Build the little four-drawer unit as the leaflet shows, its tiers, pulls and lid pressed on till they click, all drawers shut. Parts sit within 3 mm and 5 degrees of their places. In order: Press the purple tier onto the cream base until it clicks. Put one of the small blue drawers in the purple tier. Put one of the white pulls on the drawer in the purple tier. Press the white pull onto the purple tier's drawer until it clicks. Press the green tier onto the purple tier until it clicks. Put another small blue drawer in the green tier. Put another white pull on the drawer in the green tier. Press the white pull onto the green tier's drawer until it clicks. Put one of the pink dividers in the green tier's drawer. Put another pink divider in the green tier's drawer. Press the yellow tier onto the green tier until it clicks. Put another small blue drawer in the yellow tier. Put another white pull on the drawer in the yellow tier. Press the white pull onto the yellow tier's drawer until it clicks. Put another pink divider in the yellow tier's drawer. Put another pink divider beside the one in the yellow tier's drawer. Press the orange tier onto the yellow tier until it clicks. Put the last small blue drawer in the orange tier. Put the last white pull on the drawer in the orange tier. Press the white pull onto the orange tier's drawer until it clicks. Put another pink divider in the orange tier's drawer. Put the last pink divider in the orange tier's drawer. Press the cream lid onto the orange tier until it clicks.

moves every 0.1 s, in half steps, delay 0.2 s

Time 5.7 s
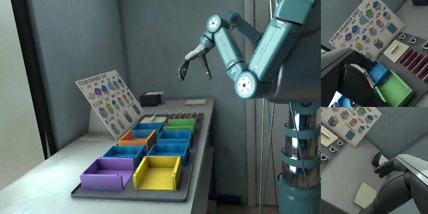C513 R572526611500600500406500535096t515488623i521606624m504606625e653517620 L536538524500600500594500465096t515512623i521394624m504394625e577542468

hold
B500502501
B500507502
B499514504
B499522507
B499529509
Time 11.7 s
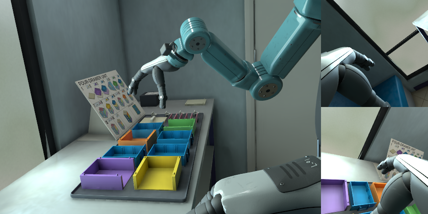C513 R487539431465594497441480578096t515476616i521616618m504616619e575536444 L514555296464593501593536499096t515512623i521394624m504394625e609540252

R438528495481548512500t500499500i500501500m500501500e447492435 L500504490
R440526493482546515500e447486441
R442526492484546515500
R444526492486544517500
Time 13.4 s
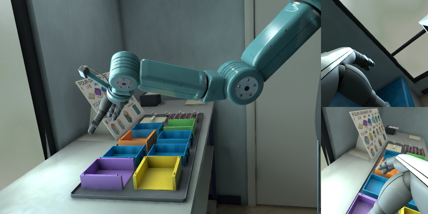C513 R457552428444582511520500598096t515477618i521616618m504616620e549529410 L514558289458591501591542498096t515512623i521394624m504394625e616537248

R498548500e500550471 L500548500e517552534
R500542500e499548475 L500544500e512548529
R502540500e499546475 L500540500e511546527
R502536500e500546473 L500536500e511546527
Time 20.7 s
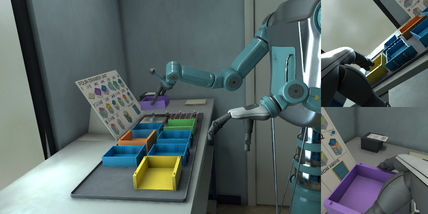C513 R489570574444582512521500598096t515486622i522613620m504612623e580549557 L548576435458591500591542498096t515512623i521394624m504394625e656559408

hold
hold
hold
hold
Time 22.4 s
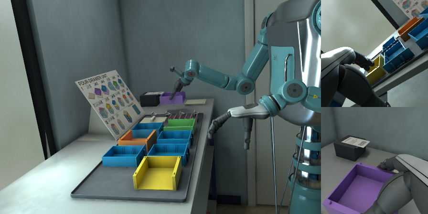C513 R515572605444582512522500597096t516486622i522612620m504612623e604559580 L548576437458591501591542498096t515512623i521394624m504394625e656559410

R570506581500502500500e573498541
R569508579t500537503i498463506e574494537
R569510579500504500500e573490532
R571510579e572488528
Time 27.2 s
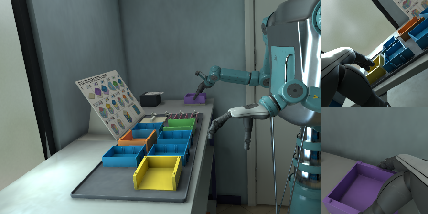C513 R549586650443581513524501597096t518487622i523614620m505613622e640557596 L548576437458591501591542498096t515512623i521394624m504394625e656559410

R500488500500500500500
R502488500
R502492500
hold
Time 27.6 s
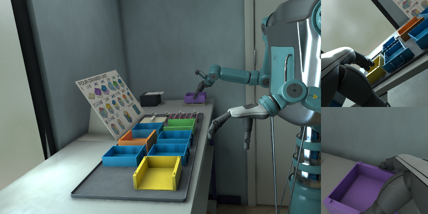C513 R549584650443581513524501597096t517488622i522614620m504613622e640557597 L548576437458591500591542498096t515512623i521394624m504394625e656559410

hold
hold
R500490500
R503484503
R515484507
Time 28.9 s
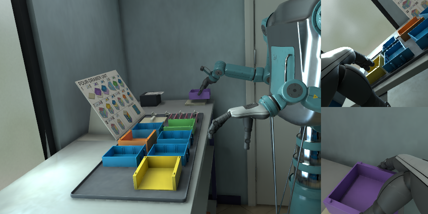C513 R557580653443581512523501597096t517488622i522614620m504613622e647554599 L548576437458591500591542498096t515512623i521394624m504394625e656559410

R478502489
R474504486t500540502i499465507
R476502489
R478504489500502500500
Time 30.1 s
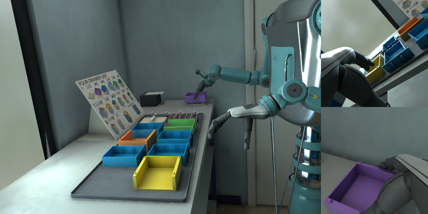C513 R550584650443581513524501597096t517488622i522614620m504613622e640557597 L548576437458591500591542498096t515512623i521394624m504394625e656559410

R494500499
R495500503
R499502506
R505502505
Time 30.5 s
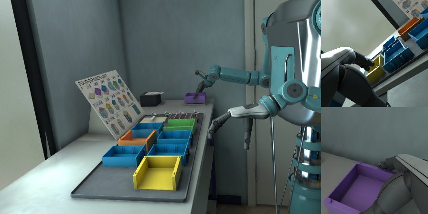C513 R549585649443581513524501597096t517488622i522614620m504613622e640557596 L548576437458591500591542498096t515512623i521394624m504394625e656559410

R506502501
R502504498e505496503
R498508498
R498514498
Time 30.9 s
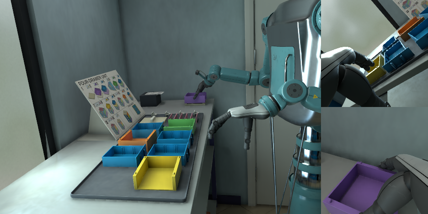C513 R550585650443581513524501597096t517488622i522614620m504613622e640557597 L548576437458591500591542498096t515512623i521394624m504394625e656559410

R500514500
R500522500t500539502i498464507m500480502
R500528500
R500528498
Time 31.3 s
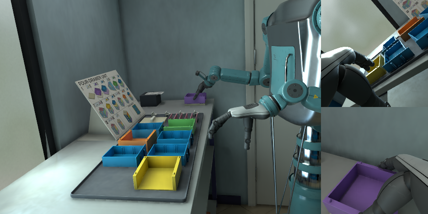C513 R549586650443581513524501597096t518488622i523614620m505613622e640557597 L548576437458591501591542498096t515512623i521394624m504394625e656559410

Rt498543501i498468507m499482502
hold
hold
R500518500
R500510500
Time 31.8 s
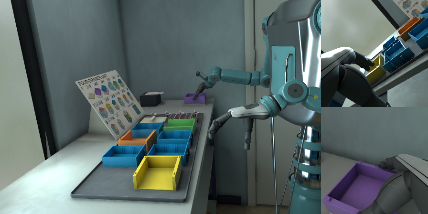C513 R550586649442580514523500597096t520489622i524615619m505614622e641557596 L548576437458591501591542498096t515512623i521394624m504394625e656559410

R500502500
R500496500
R498492500
R498488500
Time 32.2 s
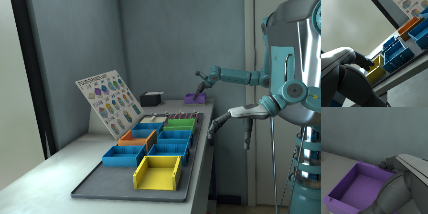C513 R550586649443581513524501597096t519489622i523615619m505614622e640557596 L548576437458591500591542498096t515512623i521394624m504394625e656559410

R500488500
R500492500
hold
R500498500
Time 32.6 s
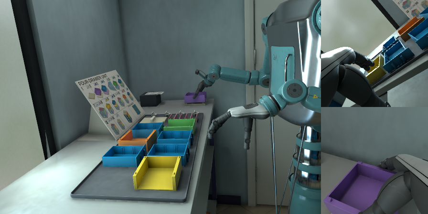C513 R549584649443581513524501597096t518489622i522615619m504614622e640557597 L548576437458591500591542498096t515512623i521394624m504394625e656559410

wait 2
R500496500t501542502
R500490500
R500488500
R500490500
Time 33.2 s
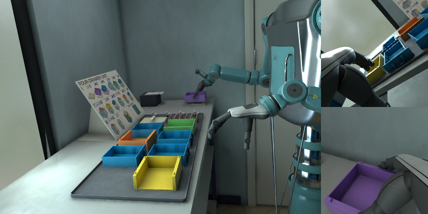C513 R549584649443581513524501597096t518489622i522615619m504614622e640556597 L548576437458591500591542498096t515512623i521394624m504394625e656559410

hold
hold
hold
R515498507502500500500
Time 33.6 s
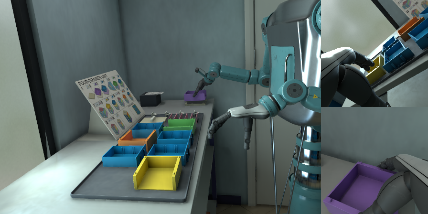C513 R549582649443581513524501597096t518488622i522615619m504613622e640556597 L548576437458591500591542498096t515512623i521394624m504394625e656559410

R530498515e531492507
R537498516502498500500
R535498516
R522498511
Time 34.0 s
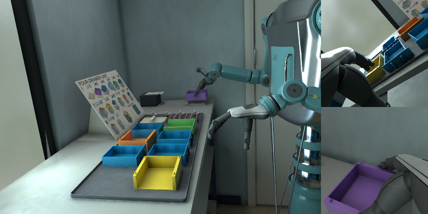C513 R552581651443581514524501597096t518488622i522614619m504613622e643555598 L548576437458591501591542498096t515512623i521394624m504394625e656559410

hold
R500500500502500500500
hold
hold
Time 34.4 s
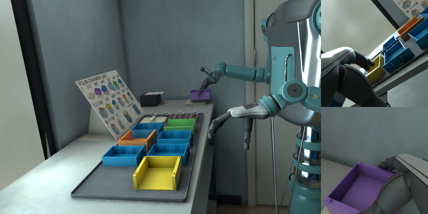C513 R557581653443581513523500597096t518488622i522614619m504613622e648554598 L548576437458591500591542498096t515512623i521394624m504394625e656559410

R489500494
R478502489498500502500
R474502488
R476502489
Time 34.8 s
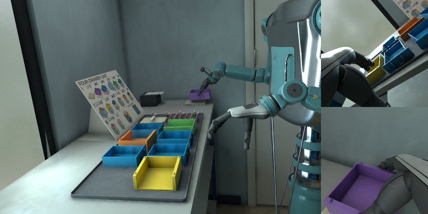C513 R556581653442581514523499597096t518488622i522614619m504613622e647555598 L548576437458591500591542498096t515512623i521394624m504394625e656559410

R478504487t502543502m500482503
R482504490
R489508494
R496510499
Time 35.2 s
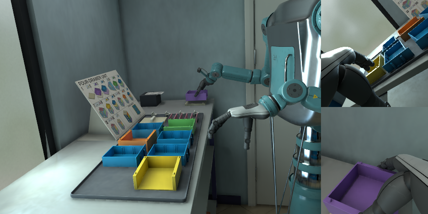C513 R551582650442580513523500597096t518488622i522614619m504613622e642556597 L548576437458591500591542498096t515512623i521394624m504394625e656559410

R502512502e504498501
R504510501e506498501
R505506497e504500499
R501504494e501502496
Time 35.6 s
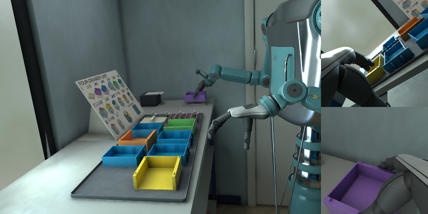C513 R550584650442580513523501597096t519488622i522614619m504613622e641557597 L548576437458591500591542498096t515512623i521394624m504394625e656559410

R495502495e497502497
R492500498e492500500
R495500505e495500503
R498502508e499498504
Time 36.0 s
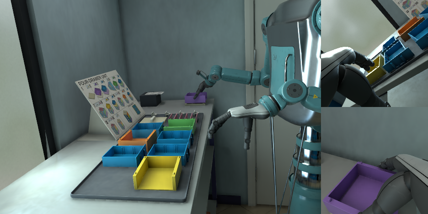C513 R550585649442580513523500597096t519488622i522614619m504613622e641557596 L548576437458591500591542498096t515512623i521394624m504394625e656559410

R505502505
R508502502
R502504498
R498508498
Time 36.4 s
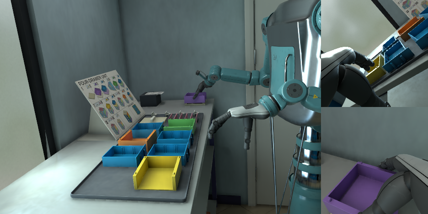C513 R550585650442580513523500597096t519488622i522614619m504613622e641556597 L548576437458591500591542498096t515512623i521394624m504394625e656559410

R498514498
R498516498
R500526498
R500532500t499544501i498468507m500483502
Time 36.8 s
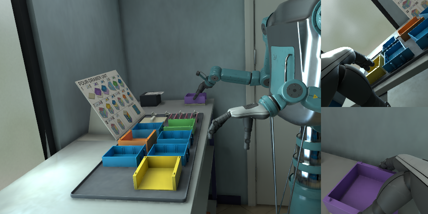C513 R550586650442580514523500597096t520488622i522614619m504613622e641557596 L548576437458591500591542498096t515512623i521394624m504394625e656559410

R500532500t496543501i498467507m500482502
R498532500496502499500
hold
hold
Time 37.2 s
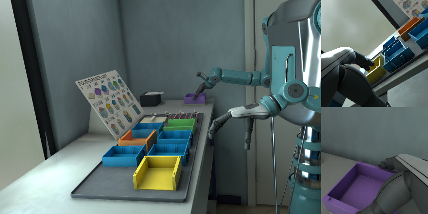C513 R550587650441579515523499597096t522488622i523614619m505613622e641557595 L548576437458591501591542498096t515512623i521394624m504394625e656559410

R500536500
R500540500
R498542500
hold
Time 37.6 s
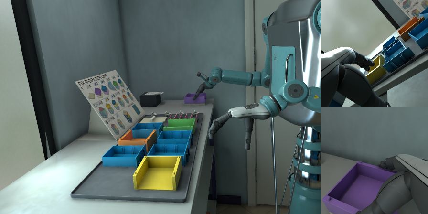C513 R550587649440579515523499597096t522488622i524615619m505613622e642557595 L548576437458591501591542498096t515512623i521394624m504394625e656559410

hold
R498528500
R498516500
R498504500e498496508
R500494500
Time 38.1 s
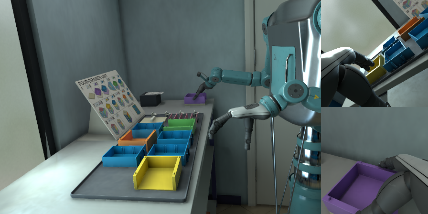C513 R550587649441579514523500597096t522488622i524615619m505613621e641557595 L548576437458591501591542498096t515512623i521394624m504394625e656559410

R500490500
R500486500t499542502
R500486500
R500490500t502542502
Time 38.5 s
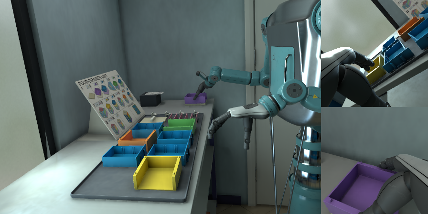C513 R550586649442580514524501597096t518489622i522615619m504614621e641557596 L548576437458591500591542498096t515512623i521394624m504394625e656559410

hold
R500496500
hold
Rt503543502
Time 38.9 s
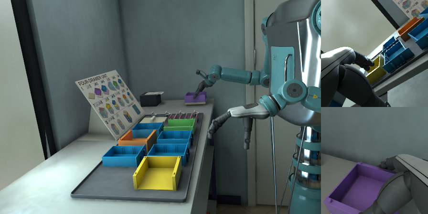C513 R550584649441580514524501597096t518488622i522614619m504613622e641557597 L548576437458591500591542498096t515512623i521394624m504394625e656559410

R500500500
R500502500
R500506500
R500508498
R500508498t501532503i498476507m500487502
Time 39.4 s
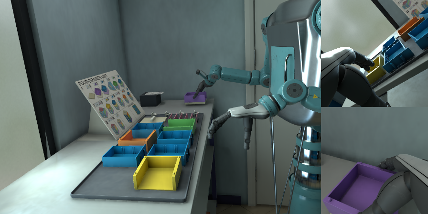C513 R550584650441580514524501597096t519488622i522614619m504613622e641557597 L548576437458591500591542498096t515512623i521394624m504394625e656559410

Rt500511502i499492503m500496501
Rt500499500i500501500m500501500
Rt500498499i501501499m501501499
Rt500498498i501500499m501501498
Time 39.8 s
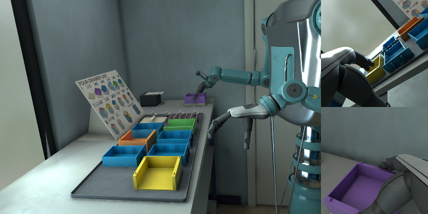C513 R550586649441580514523501597096t520488622i521615619m503614622e641557596 L548576437458591500591542498096t515512623i521394624m504394625e656559410

R500500500t500499499i500501499m501502498
Rt500496497i500505496m500505496
Rt499491495i500504497m500504497
Rt499492496i500501499m500502499
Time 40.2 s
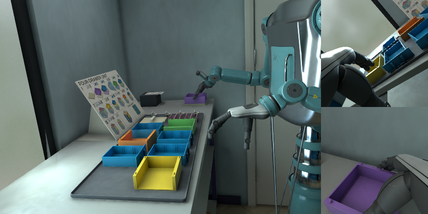C513 R550586649441580514524501597096t520485620i522617618m504616620e641557596 L548576437458591500591542498096t515512623i521394624m504394625e656559410

Rt496495497i499498501
R502496500t497498499m500499501
R502478500
R500458500t499501501i500498502m500496502
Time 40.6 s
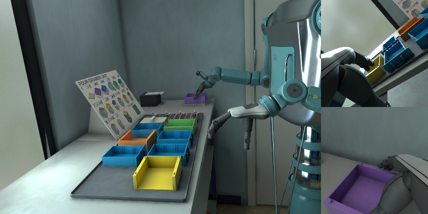C513 R550586649441580514524501597096t518477616i522619616m504619618e641557596 L548576437458591500591542498096t515512623i521394624m504394625e656559410

R498450491500498498500t499508505i500493505m500491505
R496452481501494496500t500511507i500489507m500488507e499488516
R492466451499486494500t500510506i500487507m500488505e505490513
R488480424500476492500t500507503i500487505m500488503
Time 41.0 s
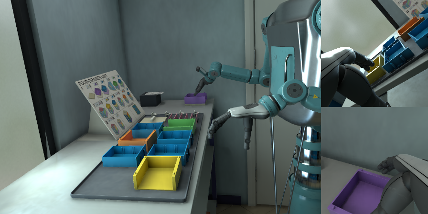C513 R550578649442580514523500597096t515478617i521617618m504615620e641556598 L548576437458591500591542498096t515512623i521394624m504394625e656559410

R484488404498472489500t500508503i500487503m500489501
R483488400499472487500t500512502i500490501m500488500
R483490398498472489500t500510501i500490500m500488500e489500502
R483494398500474490500i500489500m500488500e485502501
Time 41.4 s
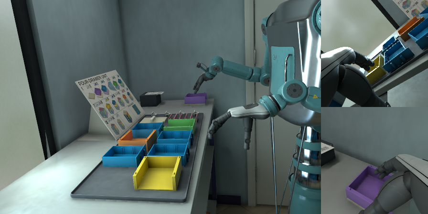C513 R548573634445583505509500600096t515488623i521600625m504600625e642555599 L548576437458591500591542498096t515512623i521394624m504394625e656559410

R482496396500476490500t500508500i500489500m500488500e475506494
R480496395500478492500t500512500i500489500m500488500e468510489
R482496396500474490500t500512500i500489500m500488500
R482498396505468489500t500511500i500489500m500488500
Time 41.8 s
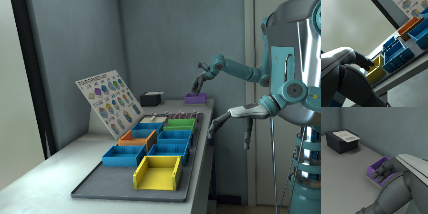C513 R544572612452587496490499599072t515499624i521587626m504586625e638556598 L548576437458591500591542498096t515512623i521394624m504394625e656559410

R482498396506466489500t500510500i500488500m500488500
R480500395508464490500t500511500i500492500m500495500e454506488
R479500397509464488500t500510500i500494500m500495500
R479500397509466488500t500511500i500496500
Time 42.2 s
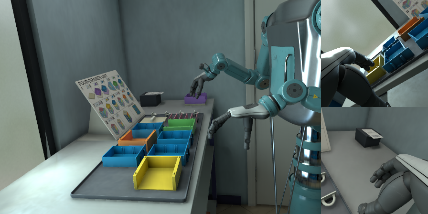C513 R541571589460591489469497595044t515513625i521574626m504571625e630558595 L548576437458591500591542498096t515512623i521394624m504394625e656559411

R480502395506466489500t500503499i500495499m500496499
R480502393506468491500t501516496i500487496m500493498
R482502396506470491500t500503500i500499500m500500501e444504457
R480502395506470489500t501510498i500495499m500498499e442500455
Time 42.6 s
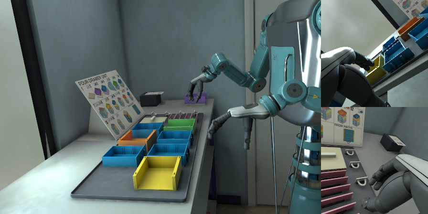C513 R537571566471595487445495584027t515525625i521567626m504566625e618560589 L548576437458591500591542498096t515512623i521394624m504394625e656559411

R480504395508468490500t499496502i500507502m500504501e443500451
R480504393508466490500m500502500e444498445
R480504395508464490500e446494445
R480504395506464489500e449490444
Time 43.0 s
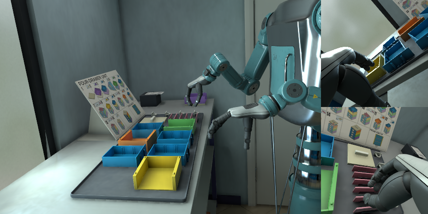C513 R533572544481597487428495569015t516532623i521561624m504564624e606561579 L548576437458591500591542498096t515512623i521394624m504394625e656559411

R480506393509462488500t500499500e452486440
R480506393509464488500e452482438
R480508395508470492500
R482510396507478497500
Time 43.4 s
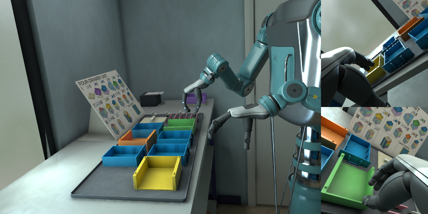C513 R529573521493599491412498547023t515528625i521566625m504566625e595559566 L548576437458591500591542498096t515512623i521394624m504394625e656559410

R482512396504480499500e472478432
R483514402504480499500e460466448
R485516421506482499500e458462466
R488514442504484499500e466466476
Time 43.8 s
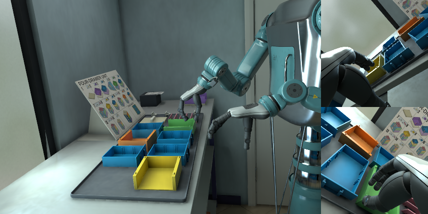C513 R526576499499600496404500529024t515528624i521566625m504566625e587554551 L548576437458591500591542498096t515512623i521394624m504394625e656559410

R492508470e482482488
R498502489
R500500500500500500500
hold
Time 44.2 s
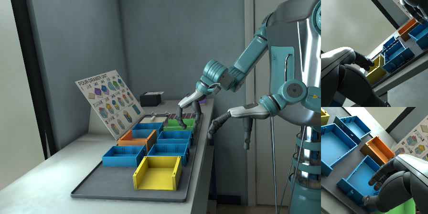C513 R523578486500600500402500519024t515528624i521566625m504566625e580547545 L548576437458591500591542498096t515512623i521394624m504394625e656559411

hold
R500520500500502500500e497498505
R500538500500504500500e494496509
R498540500e492492510
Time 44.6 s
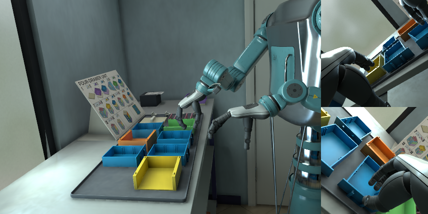C513 R523578486500600500402500519024t515528624i521566625m504566625e580547545 L548576437458591500591542498096t515512623i521394624m504394625e656559410

R500532500e490490510
R500522500e490492510
R500514500e492494507
R500508500
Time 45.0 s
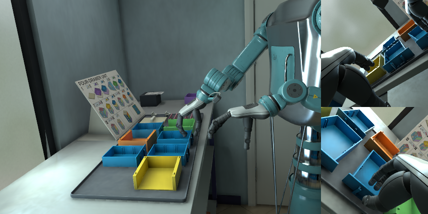C513 R523586486500600500402500521024t515528624i521566625m504566625e578546547 L548576437458591500591542498096t515512623i521394624m504394625e656559410

hold
hold
Rt500503500i500497500m500498500
Rt500505500i500495500m500495500
Rt500505500i500495500
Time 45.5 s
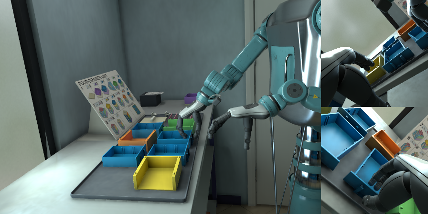C513 R523588486500600500402500520024t515528624i521566625m504566625e577545548 L548576437458591500591542498096t515512623i521394624m504394625e656559410

Rt500505500i500495500m500495500
Rt500504500i500495500m500495500
Rt500504500i500495500m500495500
Rt500504500i500494500m500495500
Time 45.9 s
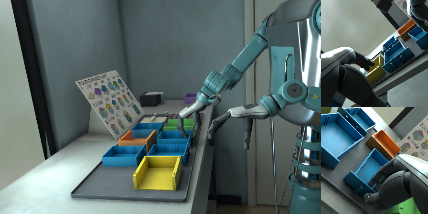C513 R523588486500600500402500520012t515533624i521561626m504561625e577545548 L548576437458591500591542498096t515512623i521394624m504394625e656559410

Rt500505500i500494500m500495500
Rt500505500i500494500m500495500
Rt500505500m500495500
Rt501508497i500494497m500498498
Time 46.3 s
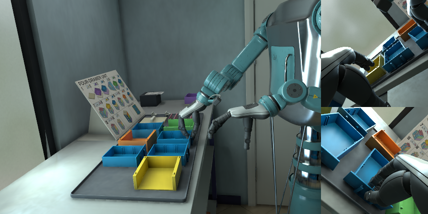C513 R523588486500600500402500520002t515538625i521554626m504555625e577545548 L548576437458591500591542498096t515512623i521394624m504394625e656559410

Rt503523489i499484492m501494495
Rt505536479i498476486m501489492
Rt505538477i497474485m501488493
R500498500m500487493
